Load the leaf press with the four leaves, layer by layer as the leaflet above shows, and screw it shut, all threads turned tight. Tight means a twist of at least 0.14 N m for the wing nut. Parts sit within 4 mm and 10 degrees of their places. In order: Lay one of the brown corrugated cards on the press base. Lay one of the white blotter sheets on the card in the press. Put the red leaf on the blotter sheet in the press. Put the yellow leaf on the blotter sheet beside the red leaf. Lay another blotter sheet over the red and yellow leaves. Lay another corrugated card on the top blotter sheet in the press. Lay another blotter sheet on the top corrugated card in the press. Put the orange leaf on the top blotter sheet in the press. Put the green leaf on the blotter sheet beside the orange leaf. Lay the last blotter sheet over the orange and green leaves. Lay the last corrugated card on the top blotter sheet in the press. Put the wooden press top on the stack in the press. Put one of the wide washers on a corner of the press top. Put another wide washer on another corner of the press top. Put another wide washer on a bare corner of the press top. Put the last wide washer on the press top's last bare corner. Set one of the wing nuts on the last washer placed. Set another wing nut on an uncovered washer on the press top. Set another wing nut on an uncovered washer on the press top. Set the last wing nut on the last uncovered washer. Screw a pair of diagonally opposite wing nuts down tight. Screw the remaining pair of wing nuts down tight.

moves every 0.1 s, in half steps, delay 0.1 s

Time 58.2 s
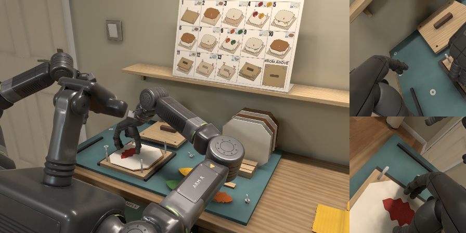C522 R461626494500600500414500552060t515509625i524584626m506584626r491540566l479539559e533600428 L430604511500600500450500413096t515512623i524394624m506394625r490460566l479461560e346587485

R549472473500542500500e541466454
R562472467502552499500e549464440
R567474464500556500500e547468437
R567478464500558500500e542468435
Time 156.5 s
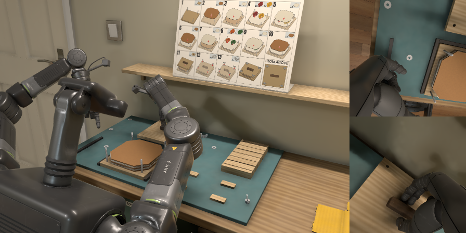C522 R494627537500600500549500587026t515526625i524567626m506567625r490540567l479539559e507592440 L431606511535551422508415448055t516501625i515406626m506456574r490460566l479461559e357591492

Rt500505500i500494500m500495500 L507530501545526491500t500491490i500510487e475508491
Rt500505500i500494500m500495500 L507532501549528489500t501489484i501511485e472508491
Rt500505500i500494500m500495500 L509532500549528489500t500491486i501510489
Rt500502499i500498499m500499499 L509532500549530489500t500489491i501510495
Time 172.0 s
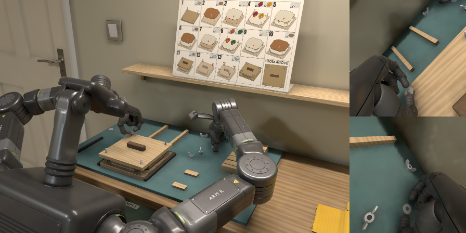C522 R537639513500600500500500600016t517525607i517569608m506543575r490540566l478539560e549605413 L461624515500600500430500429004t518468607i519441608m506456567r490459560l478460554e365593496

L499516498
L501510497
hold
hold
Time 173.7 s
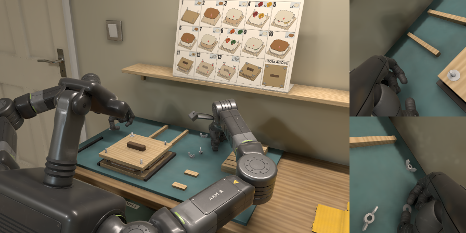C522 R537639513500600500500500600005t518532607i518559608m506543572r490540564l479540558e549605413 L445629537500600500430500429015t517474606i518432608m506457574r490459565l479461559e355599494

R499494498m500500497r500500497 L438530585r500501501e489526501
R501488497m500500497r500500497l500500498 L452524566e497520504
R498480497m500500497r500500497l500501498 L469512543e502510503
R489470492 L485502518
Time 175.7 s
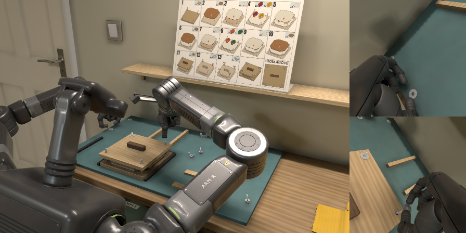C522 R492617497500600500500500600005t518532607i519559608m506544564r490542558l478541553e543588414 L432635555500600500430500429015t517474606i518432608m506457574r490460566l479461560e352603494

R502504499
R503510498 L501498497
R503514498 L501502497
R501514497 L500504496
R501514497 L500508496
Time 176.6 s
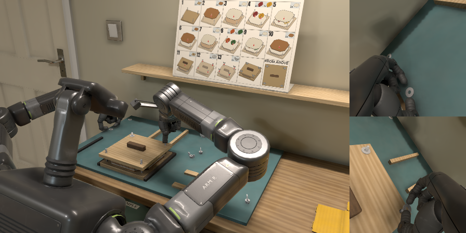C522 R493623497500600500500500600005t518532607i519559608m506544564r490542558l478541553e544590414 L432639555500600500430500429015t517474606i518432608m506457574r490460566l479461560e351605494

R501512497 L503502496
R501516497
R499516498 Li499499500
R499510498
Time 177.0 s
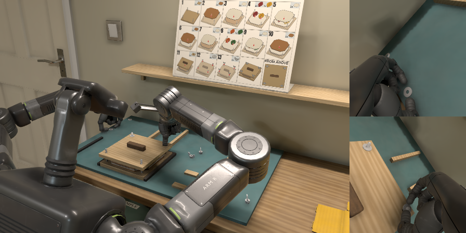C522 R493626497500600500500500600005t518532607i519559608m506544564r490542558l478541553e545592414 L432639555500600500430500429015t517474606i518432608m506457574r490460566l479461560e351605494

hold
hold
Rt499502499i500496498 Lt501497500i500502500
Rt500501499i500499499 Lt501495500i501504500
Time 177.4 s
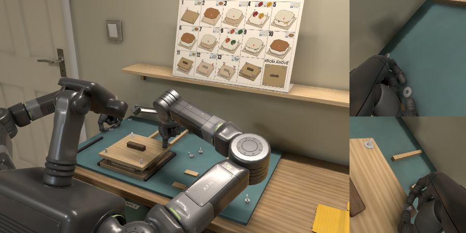C522 R492627497500600500500500600005t518532607i518559608m506544564r490542558l478541553e545592414 L432639555500600500430500429015t517474606i517432607m506457574r490460566l479461560e351605494

R501494497t500499500i500501500 Li501504500
R501488497t500498500i500502500 Li500504500
R501480497t500497500i500502500 Li500504501
R503476496t499494500i499507500m500499504r500499502l500500502 Lt500498501i500504501
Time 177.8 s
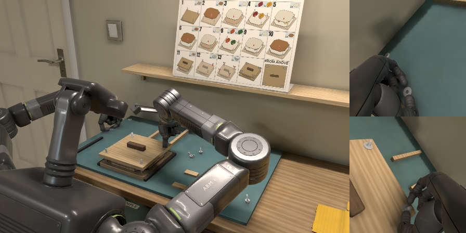C522 R493625497500600500500500600008t518530607i518561608m506544564r490542558l478541553e545591414 L432639555500600500430500429008t518469606i518437607m506457574r490460566l479461560e351605494

R514480497502502495500t499495501i499508500m500500506r500499504l500500503 Lt500498500i501504500
R529492495500504488500t499497500m500500506l500499503 Lt500497500i501505500
R552512494499508478500m500500505l500500503 Lt500497500i501505500
R570530493498512469500t500500499m500500504r500500502l500500502 Lt500500499i500501499
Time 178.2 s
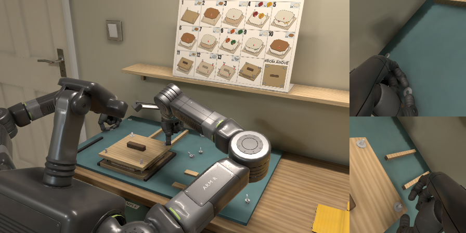C522 R499624496508600500503500600016t517525607i517569608m506544571r490541562l478540556e545590412 L432639555500600500430500429004t518468607i519441608m506457574r490460566l479461560e351605494

R580540492498514464500r500500502e506496490 Lt500497498i500503498m500500498r500500498l500500498
R578540493497512467500r500500502l501500501e506496490 Lm500500497r500500497l501500497
R558528493498510476500r500500502l501500501 L499496498t500496498i500504499m500500497r500500497
R536520496500506484500r500500502 L499494498m500500497r500500497l501499497
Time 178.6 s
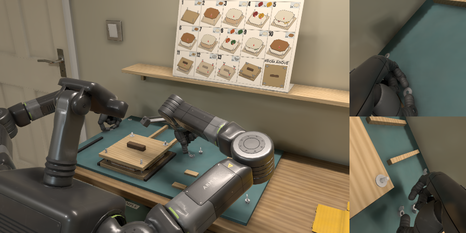C522 R515632495530595496511501599016t517525606i517569608m506544574r490541564l478540558e547589410 L432639555500600500430500429004t517468607i518440608m506456571r490460563l479461557e351605494

R517506497r500500502l500499501 L499488498
L500480496m500500497r500500497l500500498
R501498497 L503472485i501505497m500500497r500500497l500500498
Rl501499501 L506470469
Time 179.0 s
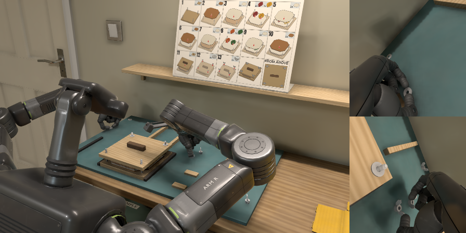C522 R517633495533594496512499599016t517525606i517569608m506544574r490541566l478539559e547589410 L432636554500600500430500429004t517467606i518440608m506456567r490460560l479460554e351604494

L510468444m500500497r500499498l500499498
L513466417e484480488
L516466397
L515466388m500499499r500498499l500499500
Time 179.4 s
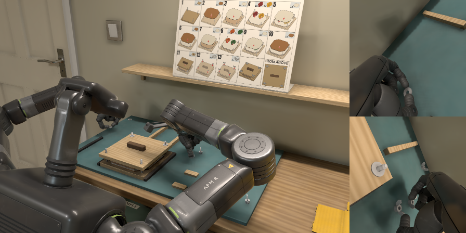C522 R517633495533594496512499599016t517525606i517569608m506544574r490541566l479539560e547589410 L435630539500600501430501429004t517468607i518440608m506456565r490459558l478459552e347601491

L518470385498500501500
L519470386
R501498497 L519468384e503472494
L518466382
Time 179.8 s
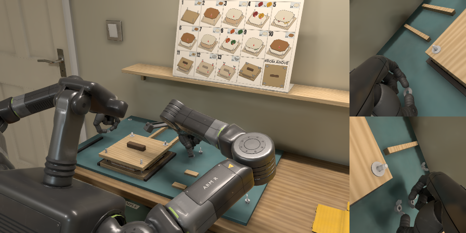C522 R517633495533594496512500599016t517525606i517569608m506544574r490541566l479539560e547589410 L438624515500600501430500429005t517468607i518440608m506455564r490458557l478459552e345597489

L518468385
L519470386
L517474396
L513478410
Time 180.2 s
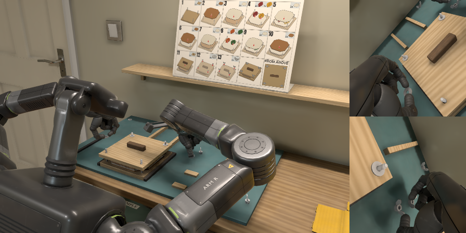C522 R517633495533594496512500599016t517525606i517569608m506544574r490541566l479539560e547589410 L442618492500600501430501429005t517468607i518440608m506455564r490458557l478459552e349590489

L509488438
L506496467
L504502486
L502502495
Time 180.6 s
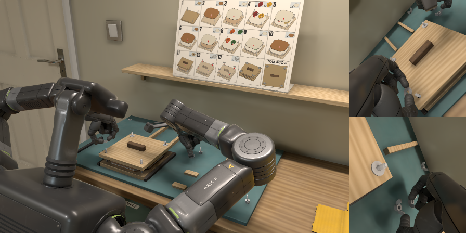C522 R517633495533594496512500599016t517525606i517569608m506544574r490541566l479539560e547590410 L443617483500600500430500429005t517468607i518440608m506455564r490458557l478459552e352587489

hold
hold
hold
L501504497
L501510497e497500499
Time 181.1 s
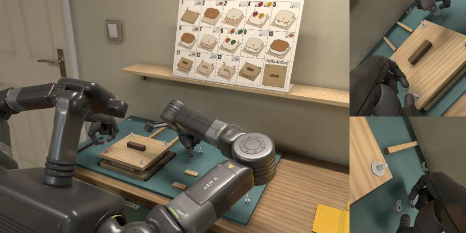C522 R517633495533594496512500599016t517525606i517569608m506544574r490541566l479539560e547589410 L443618483500600500430500429005t517468607i518440608m506455564r490458557l478459552e352588489

R499504498499502498500 L501514497
R499508498 L501514497
R499516498 L501514497
R499518498 L501512497
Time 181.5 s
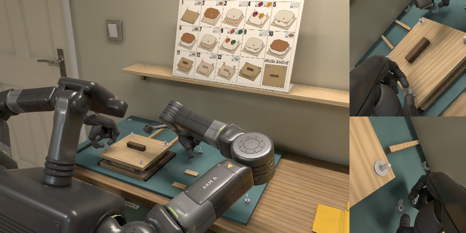C522 R517635495534594495513500599016t517525606i517569608m506544574r490541566l479539560e547590410 L444621483500600500430500429005t517468607i518440608m506455564r490458557l478459552e352588489

R500518496 L501510497
R501512497 L499510498
R501508497 L499510498
R499504498 L499512498
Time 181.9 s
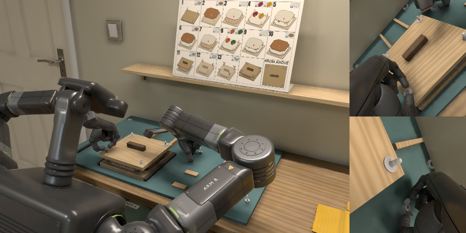C522 R517638495534594496513500599016t517525606i517569608m506544574r490541566l479539560e547592411 L443624483500600500430500429005t517468607i518440608m506455564r490458557l478459552e352589489

R499502498 L501514497
Ri500499500 L501516497
L501510497
hold
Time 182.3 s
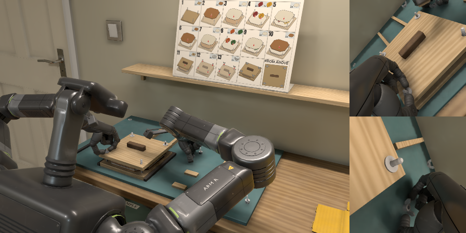C522 R517639495534594496513500599016t517525606i517568607m506544574r490541566l479539560e547592411 L444627483500600500430500429005t517468607i518440608m506455564r490458557l478459552e352591490

hold
Lt500499500i500503499
Lt500501500i500501500
Li500499500
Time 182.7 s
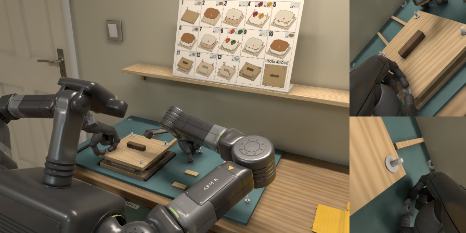C522 R517639495534594496513500599016t517525606i517568607m506544574r490541566l479539560e547592411 L444627483500600500430500429005t517468607i518440608m506455564r490458557l478459552e352591490

Ri500500501 Lt500502500i500498500
L499498498t500503500i500497500
Lt500503500i499496500
Lt500505500i499491500m500501504r500502502l500500502
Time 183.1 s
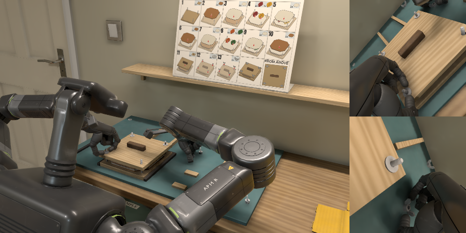C522 R517639495534594496513499599016t517525606i517568608m506544574r490541566l479539560e547592411 L443627483500600500430500429010t517471607i518438608m506455564r490458557l478459552e351591490

Li499491500m500500506r500503504l500500503
Li499493500m500500506r500501507l501502505
Li499496500m500500506r500500505l500501503
L501496497r500499503
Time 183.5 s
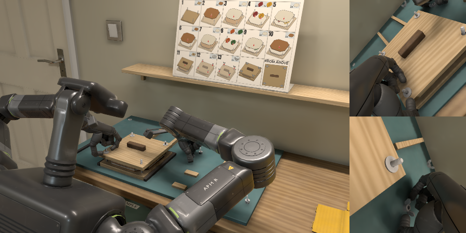C522 R517639495534594496513499599016t517525606i517568608m506544574r490541566l479539560e547592411 L443627483500600500430500429018t517475607i517429607m506456571r490460564l478460557e351591490

L501492497r500500502l500500502
Ri500501500 L500482500i500501501m500500501
Ri500501501 L500474500i501503501l501501502
L501468511
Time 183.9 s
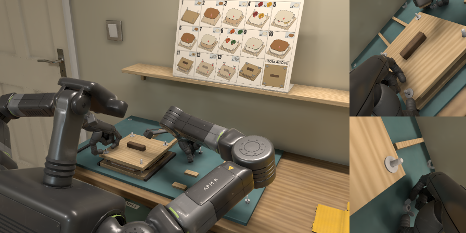C522 R517639495534594496513500599016t517525606i517568607m506544574r490541566l479539560e547592411 L444624483500600500430500429017t517475607i517429608m506456574r490460566l478460559e352590490

L502466529500498500500i500502500
L504464555499496498500
L505466582498494497500e496506500
L507472602497492495500e499508503
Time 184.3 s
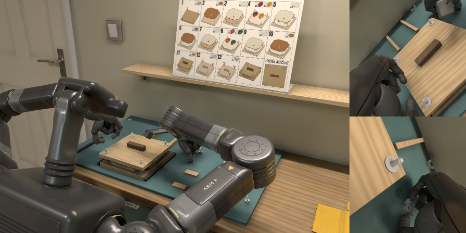C522 R517638495534594496513499599016t517525606i517569608m506544574r490541566l479539560e547592411 L444617494501600499432500427016t517475607i517431608m506456574r490460566l479461560e351590490

L506480613497492495500e507512508
L507488615497492495500e514516513
L507494618500492496500e522514515
L508498620500490496500e524510514
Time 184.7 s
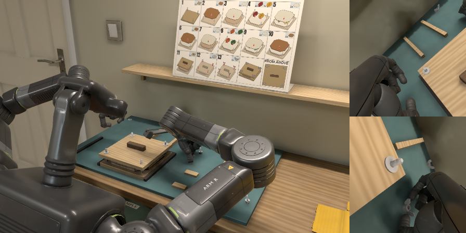C522 R517639495534594496513499599016t517525606i517568608m506544574r490541566l479539560e547592411 L446615519505600496436500423016t517475607i517431608m506456574r490460566l479461560e354593492

L508498620500490496500
L508498617497492495500
L509498619497492495500
L508500617499492494500
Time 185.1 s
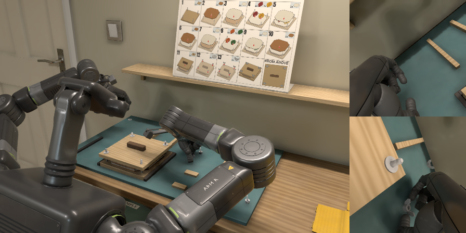C522 R517639495534594496513499599016t517525606i517568608m506544574r490541566l479539560e547592411 L447615544508599494441500419016t517475607i517431608m506456574r490460566l479461560e362594495

Ri499501501 L508506612500490496500e562500516
L507524606500490496500
L508544596500492496500
L507564586498492497500
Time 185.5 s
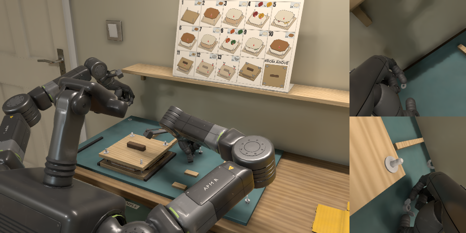C522 R517638495534594496513499599016t517525606i517568608m506544574r490541566l479539560e547592411 L449620567512599492446500416016t517475607i517431608m506456574r490460566l479461560e375596499

L507572574498492497500
L506566559500492496500
L505550541
L505526520501498497500
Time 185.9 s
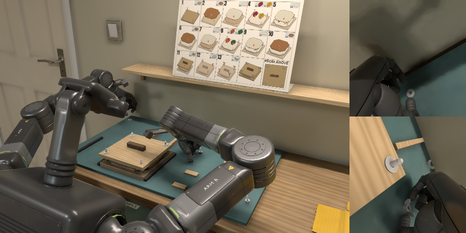C522 R517639495534594496513499599016t517525606i517568608m506544574r490541566l479539560e547592411 L449634580514599491450500413016t517475607i517431608m506456574r490460566l479461560e385603501

Ri499502501 L503508505
hold
hold
hold
hold
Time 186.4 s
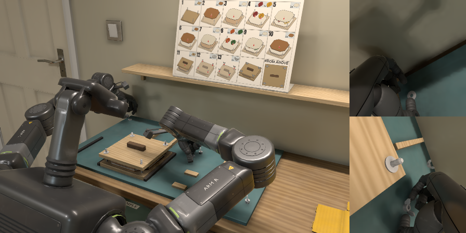C522 R517638495534594496513500599016t517525606i517569608m506544574r490541566l479539560e547592411 L450635581515598491450500413016t517475607i517431608m506456574r490460566l479461560e386603501

L502500495
L501504493
L501510493
L499514494500498500500
L499514494
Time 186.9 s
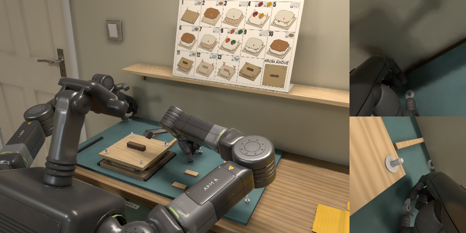C522 R517639495534594496513500599016t517525606i517569608m506544574r490541566l479539560e547592411 L450637580515598491451500413016t517475607i517431608m506456574r490460566l479461560e384605501

L500512496
L501506497
L501502497
hold
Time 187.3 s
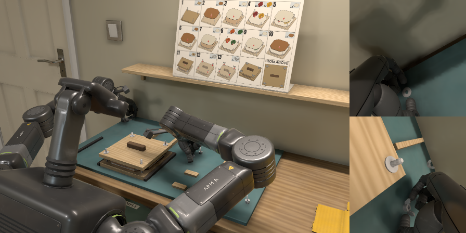C522 R517639495534594496513500599016t517525606i517569608m506544574r490541566l479539560e547592411 L450639580515598491451500413016t517475607i517431608m506456574r490460566l479461560e384606502

hold
Rt501505500i501495500
hold
Li500501499
Rt500502500i500495500
hold
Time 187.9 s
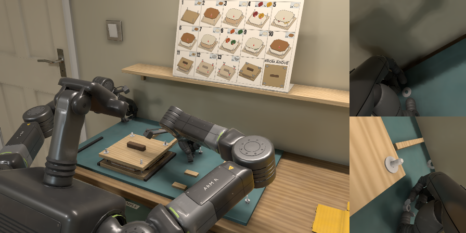C522 R517639495534594496513500599008t518530606i518564607m506544574r490541566l479539560e547592411 L450639580515598491451500413016t517475606i517432607m506456574r490460566l479461560e384606502

Rt500501500i501496500 Lt499500500
Rt500502500i501496501
Rt500503500i500496501
Rt500503500i500496501
